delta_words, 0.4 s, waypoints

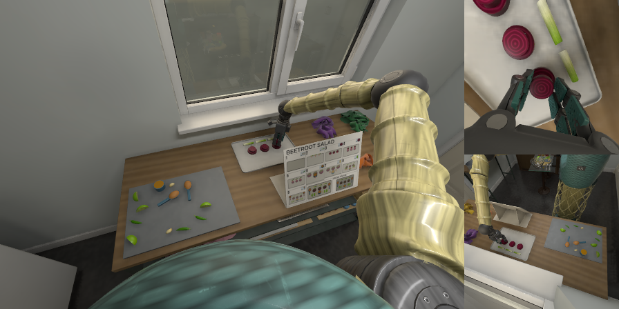R 286 761 802, 0 100 -1, 49 1 87, 41. Base. Head -15 48. Camera 817, 0 74 67, 100 0 0

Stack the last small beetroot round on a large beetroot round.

R left 2 down 20 near 1 tipaway 0 close 2 B500500500
